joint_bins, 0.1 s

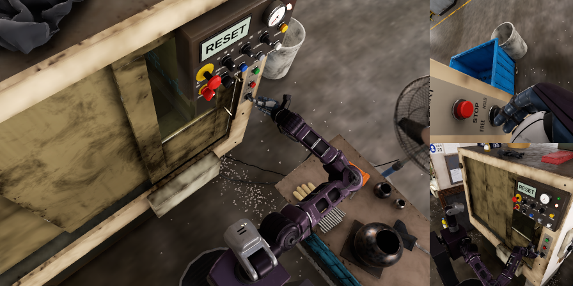R joints 140 101 -121 117 -119 64 -31, 473 -447 1236, 91 33 -26, 10 -77 -63, 34, tips 13 16 105, 17 62 106, 3 62 105, -11 63 102, -23 65 92. Torso joints 772. Camera 79 150 2289, 30 -31 -90, -62 -78 6

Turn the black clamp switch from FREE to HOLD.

127 128 127 125 135 128 136 109 128 128 128 128 128 128 128 128 128 128 128 128 128 128 128 128
